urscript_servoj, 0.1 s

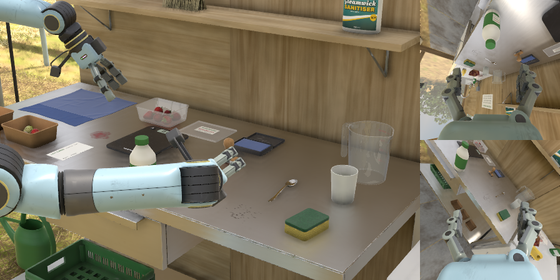R joints 39 -4 50 64 -75 57, 624 3 238, 22 90 -38, 82 4 57, 104. L joints -15 75 115 62 -49 18, 453 444 281, 56 -12 -82, 18 98 -3, 104. Torso joints 709. Camera 457 -1163 791, 13 92 -37, 99 -15 -1
servoj([0.6763, -0.0663, 0.8667, 1.1232, -1.3007, 0.9964]) # right
rq_move(0) # right
servoj([-0.2551, 1.3139, 2.0011, 1.0817, -0.8532, 0.3154]) # left
rq_move(0) # left
set_torso([0.709])

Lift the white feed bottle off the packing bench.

servoj([0.6883, -0.1267, 0.7428, 1.3087, -1.1244, 1.2146]) # right
servoj([-0.2455, 1.1942, 2.0122, 0.9174, -0.8492, 0.3446]) # left
